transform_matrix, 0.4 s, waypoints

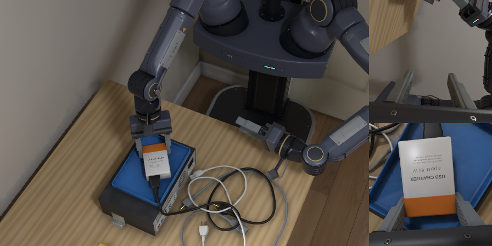R 633 -142 113, 24 15 -96, 53 -85 0, 68. L 486 69 154, -21 -98 -4, 34 -11 94, 53. Camera 1362 299 1391, -54 -25 -81, -38 92 -3
right matrix: 0.816 0.526 0.238 0.633 0.504 -0.850 0.152 -0.142 0.282 -0.004 -0.959 0.113; gripper: 0.068
left matrix: 0.919 0.336 -0.208 0.486 -0.181 -0.110 -0.977 0.069 -0.351 0.936 -0.041 0.154; gripper: 0.053

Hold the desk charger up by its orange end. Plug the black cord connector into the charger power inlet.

right matrix: 0.814 0.528 0.241 0.633 0.507 -0.849 0.149 -0.143 0.283 0.001 -0.959 0.110; gripper: 0.058
left matrix: 0.919 0.335 -0.206 0.486 -0.180 -0.108 -0.978 0.069 -0.350 0.936 -0.039 0.154
